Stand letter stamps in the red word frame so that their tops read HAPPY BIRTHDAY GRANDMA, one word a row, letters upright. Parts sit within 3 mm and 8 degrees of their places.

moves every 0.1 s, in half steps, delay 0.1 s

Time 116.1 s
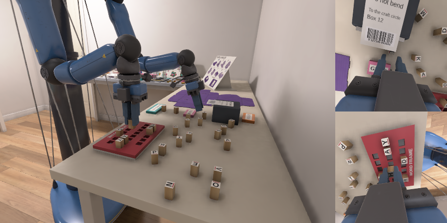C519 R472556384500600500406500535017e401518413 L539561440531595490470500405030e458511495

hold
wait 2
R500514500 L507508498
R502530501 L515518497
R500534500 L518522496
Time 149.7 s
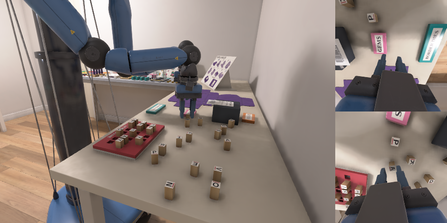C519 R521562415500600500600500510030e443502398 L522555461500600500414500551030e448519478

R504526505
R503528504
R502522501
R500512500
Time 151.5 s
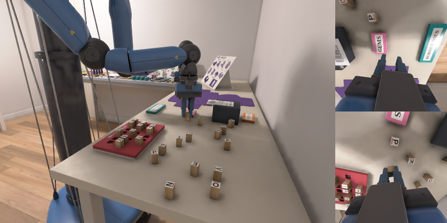C519 R520559414500600500600500509017e443502398 L522555461500600500414500551030e448519478

R417474446500516500500
R395488433499520502500 L499498497
R384496427499524502500 L500498491500498500500
R382500424499524502500 L501500476500492500500
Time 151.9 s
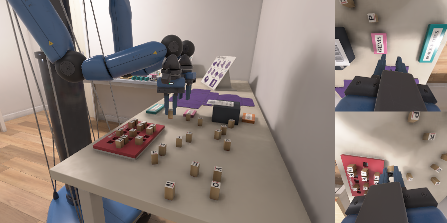C519 R501554402501600500600499496017e426512392 L522555461500600500414500551030e448519478

R381502421499524502500 L506500454500486500500
R380504423499524502500 L508504432500482500500
R382504424499524502500 L510512415500476500500
R391506428499522502500 L511520413500476500500
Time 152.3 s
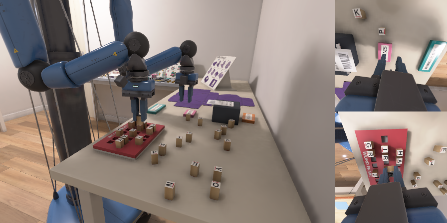C519 R475554386501600500598499478017e402519387 L523556449500600500409500541030e451519477

R407508441499518502500 L510526424500478500500
R433508459499514502500 L506526445500484500500
R463506476499508502500 L504520471498492499500
R485504490 L503512490498496499500
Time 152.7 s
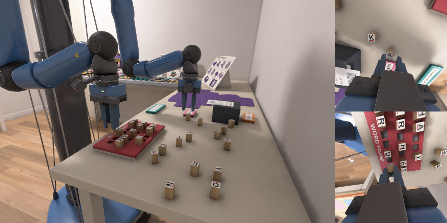C519 R458556374500600500594500466017e383519388 L525561434500600501404500527030e457519473

L501504498
hold
hold
hold
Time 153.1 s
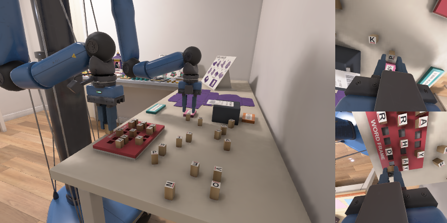C519 R457556374500600500594500466017e381519389 L525562433500600500403500526030e458519473

L500500500
hold
L500500500
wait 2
R501514498500502500500 L498508499
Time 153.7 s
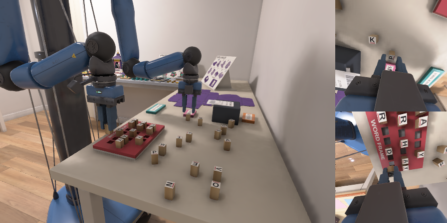C519 R457556374500600500594500466017e381519389 L525562433500600500403500526030e457519473

R502530496 L496518498500502500500
R501536498 L496520500
R500532500 L500518500
R500526500 L500516500
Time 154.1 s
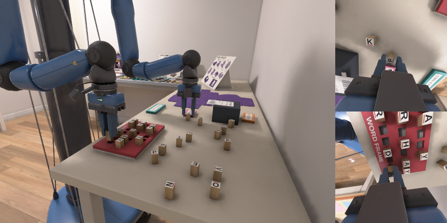C519 R457562373500600500594500465017e380519389 L525566433500600500404500527030e457519473

R498520499 L500512500
R500510500 L500506500
hold
hold
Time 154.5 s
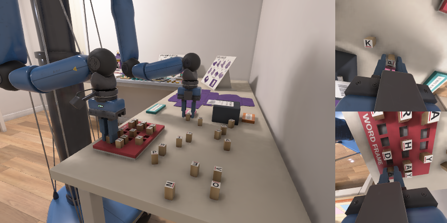C519 R457566373500600500594500465017e380519389 L525568433500600500404500527030e456519473

hold
R498500499500500500513 L500500500500500500470
hold
hold
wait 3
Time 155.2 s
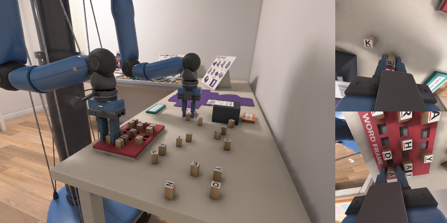C519 R457566373500600500594500465030e379519389 L525568433500600500404500527018e457519473

hold
hold
R500486500 L499486502
R500466500 L498462499
R500456496500506500500 L493448492
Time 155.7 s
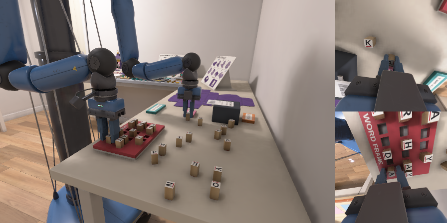C519 R457564373500600500594500465030e380519389 L525566433500600500404500527017e457519473

R498458490500518500500 L481450479
R498466479500532500500 L467462459500502500500
R495476466500550500500 L451474437500504500500
R495488457500562500500 L437486421499504502500
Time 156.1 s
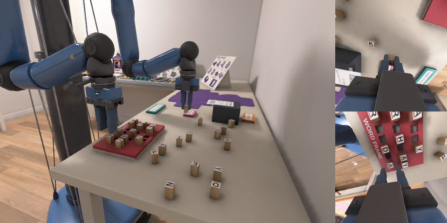C519 R456555370500600500585500448030e382519389 L519556426501600500404501528017e457519471

R494496454500568500500 L430494413499504502500
R493500452500572500500 L428498409499504502500
R493500452500572500500 L428500409499504502500
R493500452500570500500 L428502412499506502500
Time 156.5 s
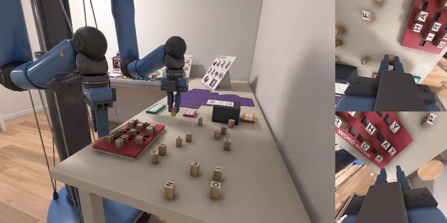C519 R455554361500600500553500415030e384519390 L506555409500600500405500531017e457519468

R493500452499570502500 L429502410
R495500457499566502500 L435504417500504500500
R496498464498556499500 L443506431
R495498475498540499500 L460506450497502501500
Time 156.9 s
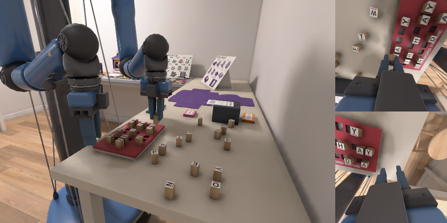C519 R454555349500600500497500400030e388519388 L489555389501600501406500534017e457517458

R497500487500522500500 L479504471
R500500496500508500500 L490502488
hold
hold
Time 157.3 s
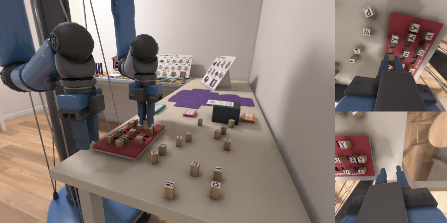C519 R453555346500600500482500402030e389519388 L484556383500600500406500535017e457516456

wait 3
L500500500
hold
hold
L500514500
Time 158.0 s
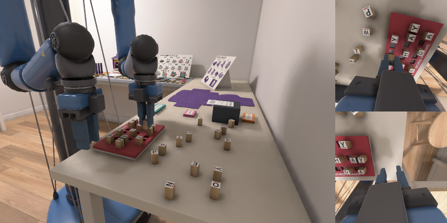C519 R453555346500600500483500402030e389519388 L484556383500600500406500535017e457516456

L497530501
L497534501
L498532499
L500526500
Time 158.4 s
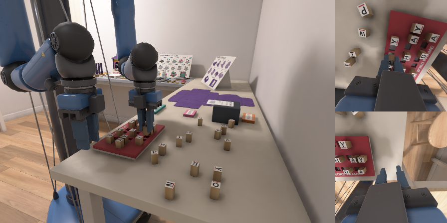C519 R453555346500600500483500402030e389519388 L484563383500600500406500535017e456517457

L499518502
L499510502
hold
L500500500
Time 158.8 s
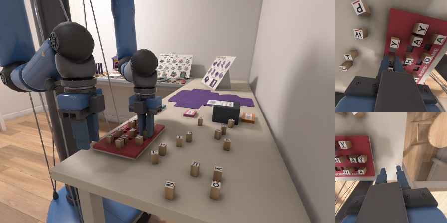C519 R453555346500600500483500402030e389519388 L484566383500600500406500535017e456517458

hold
L500500500500500500513
hold
hold
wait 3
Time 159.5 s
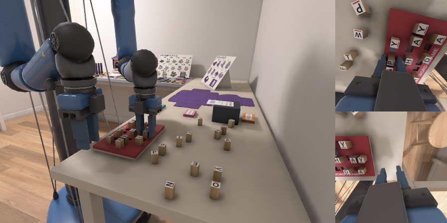C519 R453555346500600500483500402030e389519388 L484566383500600500406500535030e456517458

L500496500
L500478500
L504458502
R505500503 L520456508
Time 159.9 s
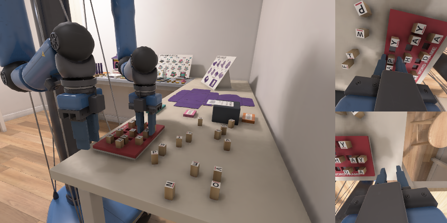C519 R453555346500600500483500402030e389519388 L484563383500600500406500535030e456517457

R516500508 L540462518
R541498521 L568472530
R566498534 L594482541
R591500547 L610492549
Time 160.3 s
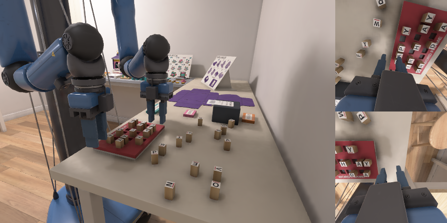C519 R460554350500600500483500402030e391519386 L496555388500600499406500535030e459516457

R609500554 L616500555
R614500558 L620502555
R614502558 L618500554
R614508558 L617500553
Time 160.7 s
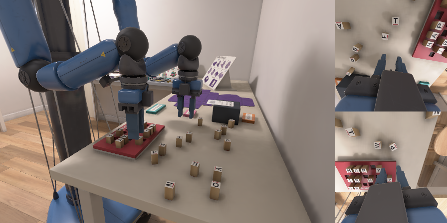C519 R486555363500600500483500402030e412517382 L525555401500600500406500535030e470514457

R612514557 L615500552
R598522550 L601498545
R578526540 L578498536
R548522525 L549500523
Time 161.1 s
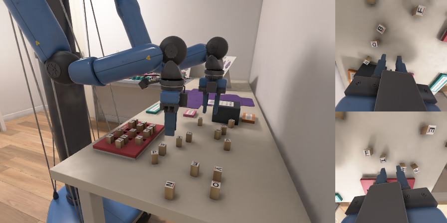C519 R508560374499600500483500402030e429511383 L547555411500600500406500535030e481510456

R521516511 L524500510
R505508503 L507498504
hold
hold
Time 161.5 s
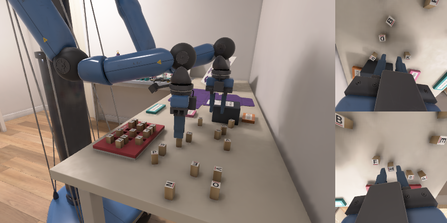C519 R511562376500600500483500402030e432509383 L550555413500600500406500535030e483510455

hold
hold
hold
hold
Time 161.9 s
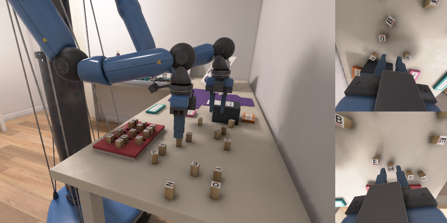C519 R511562376500600500483500402030e431510383 L550555413500600500406500535030e483510455

L499498497
hold
hold
hold
R502514501
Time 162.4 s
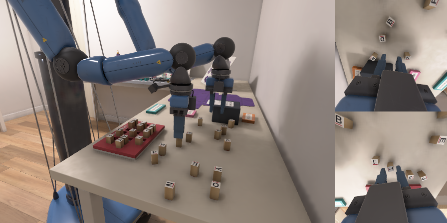C519 R511562376500600500483500402030e431510383 L550555412500600500406500535030e483509455

R504526502
R502528501
R500522500
R497512501
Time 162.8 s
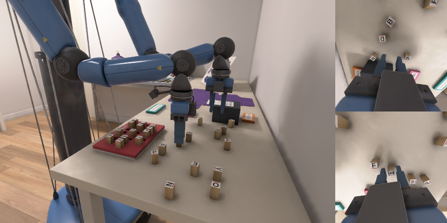C519 R511567376500600500483500402030e432509383 L550555412500600500406500535030e483509455

hold
R500500500
hold
R500498500500500500470
hold
R500500500
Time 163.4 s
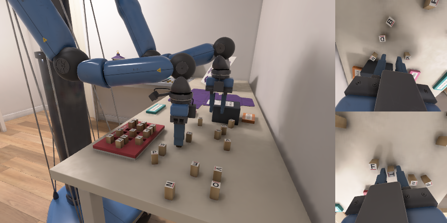C519 R511568376500600500483500402030e432509383 L550555412500600500406500535030e483509455

hold
hold
hold
R500496500
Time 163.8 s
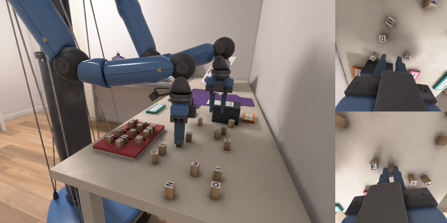C519 R511568376500600500483500402017e432509383 L550555412500600500406500535030e483509455

R500474500 L499500497502502501500
R497450501500496500500 L498500495500504500500
R486446506499484502500 L497500485500508500500
R471454512499470502500 L495500475500514500500
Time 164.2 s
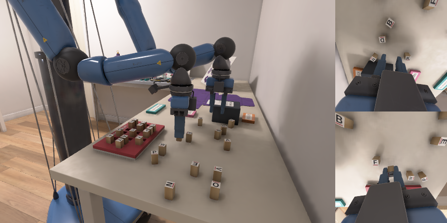C519 R511561376500600500485500401017e431509383 L550555411500600500407500537030e484509455

R451468517500450500500 L494498463500520500500
R434482524500430500500 L493498456500524500500
R422492530500418500500 L492498453500524500500
R417498530501412503500 L491502455500524500500
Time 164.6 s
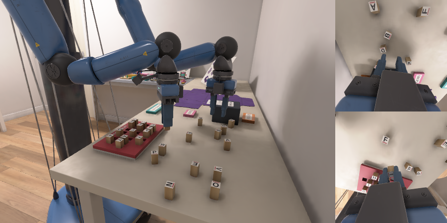C519 R499555381501600499529499404017e423513385 L548555403500600500414500551030e485508451

R417502530501410503500 L491508455500524500500
R421504531499414502500 L493516456500524500500
R432506528500424500500 L495524461500520500500
R444506521500440500500 L495526470498516499500
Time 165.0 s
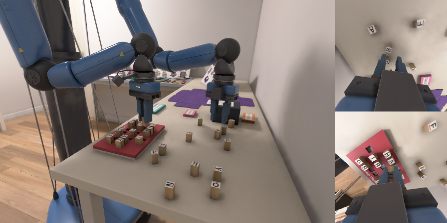C519 R480555388500600500585499447017e403519387 L547558392500600501426499567030e487504444

R464506513500462500500 L497522480498510499500
R483504507502480501500 L500514491
L501508498500502500500
R500500500
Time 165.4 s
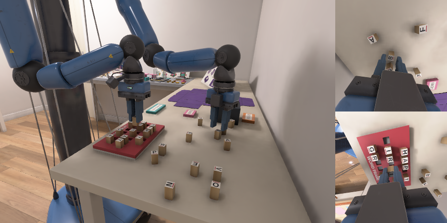C519 R474556390500600500594500465017e398519387 L546562389500600500429500571030e487503443

hold
hold
hold
hold
hold
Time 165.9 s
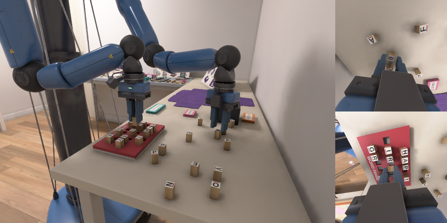C519 R474556390500600500594500465017e398519387 L546562389500600500429500571030e487503443

R502514501 L499508502
R502530501 L499518502
R502536501 L499522502
R500532500498500499500 L500518500
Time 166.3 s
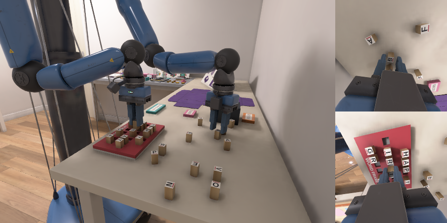C519 R475561390500600500594500465017e397519387 L546565390500600500429500571030e487503443

R498526499 L498514499
R500520500 L500510500
R500510500 L500506500
hold
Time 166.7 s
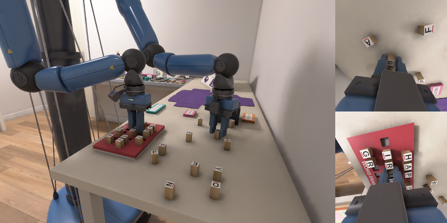C519 R475566390500600500594500465017e396519387 L546568390500600500429500571030e487503443

R500500500
hold
R500500500500500500513 L500500500500500500470
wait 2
L500498500
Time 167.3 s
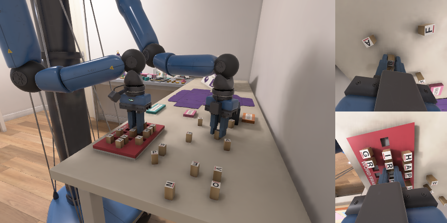C519 R475566390500600500594500465026e396519387 L546568390500600500429500571018e487503443

hold
hold
R500496500 L499496502
R500478500 L497474501
R502462496500504500500 L496452500500498500500
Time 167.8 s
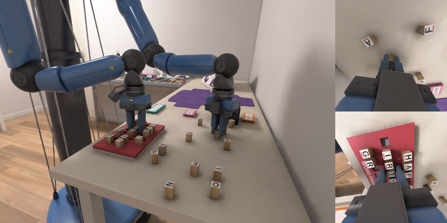C519 R475566390500600500594500465030e396519387 L546568390500600500429500571017e487503443

R509464482500516500500 L485448503500496500500
R518474464500530500500 L468456510500494500500
R532488438500552500500 L443468516500490500500
R544498415500572500500 L423480519500486500500
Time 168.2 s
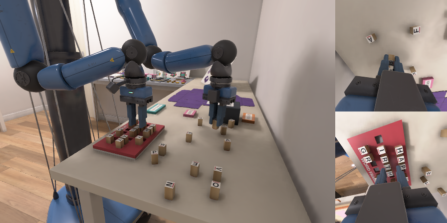C519 R478558384500600500586500449030e402519386 L541556391501600500427501568017e481508447

R549502399500584500500 L409492523501484503500
R551506396500586500500 L404500525501482503500
R547510407500576500500 L403502527502480501500
R537512427497562501500 L401502526502482501500
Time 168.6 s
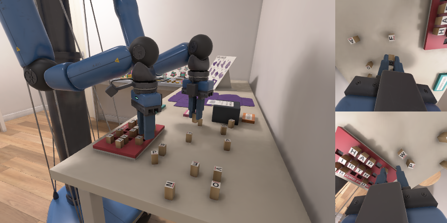C519 R487559365500600500546500411030e411517382 L524555396500600500420500560017e471513453

R524510454497540501500 L401500526499482502500
R511508479498520499500 L400500528499482502500
R504504493 L403502527499482502500
R501500498500502500500 L406504526500482500500
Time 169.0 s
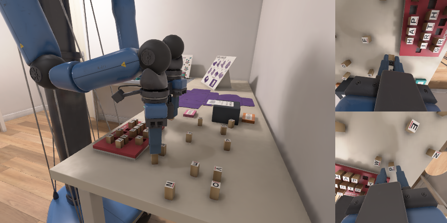C519 R493562353499600500515500401030e418515378 L502555402500600500412500548017e458518465

R500500500 L417506522502484501500
L435508516501488503500
L460508509499492502500
L479506505
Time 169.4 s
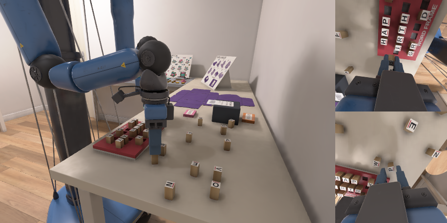C519 R493562353499600500514500401030e418514378 L484556407500600500407500537017e450519475

hold
hold
L500500500
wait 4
R500508500 L497514501
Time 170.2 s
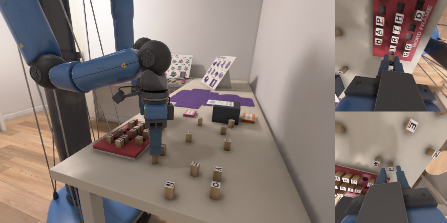C519 R493562353499600500514500401030e418514378 L482556407500600500407500536017e449519477

R499518502501500498500 L496530500
R497522501 L498534499
R498520499 L500530500
R500516500 L500526500
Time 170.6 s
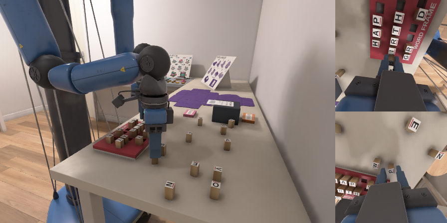C519 R493565353500600500514500401030e418515378 L481562407500600500407500536017e448519478

R500512500 L500520500
hold
R500502500 L500502500
hold
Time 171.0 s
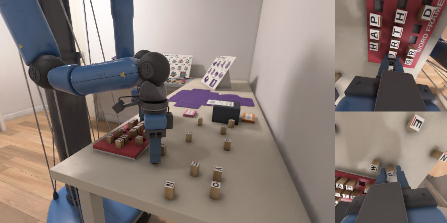C519 R493568353500600500514500401030e417515378 L481566407500600500407500536017e448519479

hold
R500498500500500500470 L500500500500498500513
hold
hold
hold
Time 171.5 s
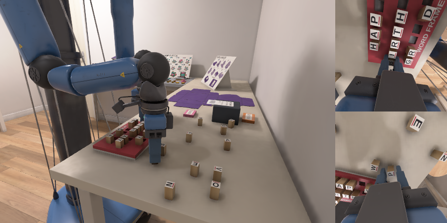C519 R493568353500600500514500401021e417515378 L481566407500600500406500535017e448519479

hold
hold
R499496502 L500496500
R499474502 L500478500
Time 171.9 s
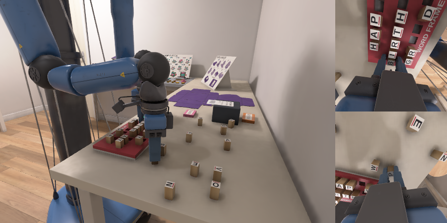C519 R493568353500600500514500401017e417515378 L481566407500600500406500535030e448519479

R499452502500502500500 L504462500500498500500
R497446505500514500500 L517464497500488500500
R494454512499530502500 L536476496500474500500
R489468521499552502500 L562488493500456500500
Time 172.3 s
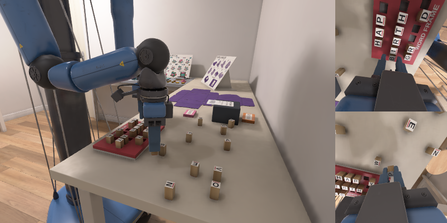C519 R493558354500600500506500400017e418515378 L484559407500600500404500528030e450519476

R488480528500570500500 L586496490500438500500
R485492533500582500500 L600500488502428501500
R482498536500588500500 L607500489500424500500
R482500536500590500500 L609500489501422498500
